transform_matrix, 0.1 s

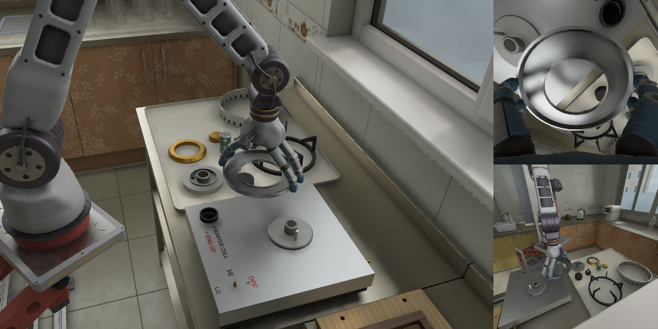R 665 -274 149, 0 1 -100, -20 98 1, 126, tips 18 -88 137, 18 88 137, -18 89 137, -18 -88 137. Base. Camera 11 -777 775, 62 52 -59, 65 -76 3
matrix: -0.979 -0.204 0.004 0.665 -0.204 0.979 0.009 -0.274 -0.005 0.008 -1.000 0.149; gripper: 0.126; thumb: 0.018 -0.088 0.137; index: 0.018 0.088 0.137; middle: -0.018 0.089 0.137; ring: -0.018 -0.088 0.137
base: 0.000 0.000 0.000

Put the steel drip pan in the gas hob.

matrix: -0.979 -0.203 0.001 0.643 -0.203 0.979 0.002 -0.334 -0.001 0.001 -1.000 0.149; thumb: 0.018 -0.072 0.144; index: 0.018 0.061 0.148; middle: -0.018 0.068 0.146; ring: -0.018 -0.060 0.148
